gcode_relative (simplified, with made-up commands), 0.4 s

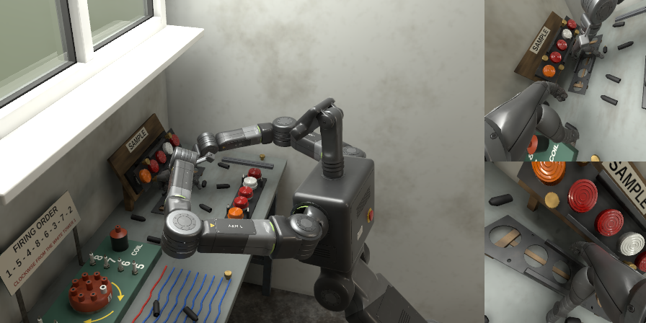R 680 -117 32, 0 0 -100, 98 22 0, 96, tips 15 -27 115, 21 119 116, 4 119 117, -12 120 113, -28 116 94. L 539 121 168, -1 1 -100, -86 50 2, 72, tips 15 -3 124, 24 -90 125, 7 -90 125, -10 -40 66, -21 -40 60. Base. Camera -294 1261 1132, 39 -77 -51, -88 -47 2

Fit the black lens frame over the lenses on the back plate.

T1 G91 G1 X3.9 Y1.0 Z0.2
T1 M100 (thumb) 0.1 3.5 1.7
T1 M100 (index) -0.1 -8.5 4.9
T1 M100 (middle) 0.0 -7.8 5.0
T1 M100 (ring) 0.1 -8.3 5.5
T1 M100 (little) 0.0 -7.7 5.1
T2 G91 G1 X0.0 Y0.0 Z0.0 A0.0 B0.0 C0.0 S72.3
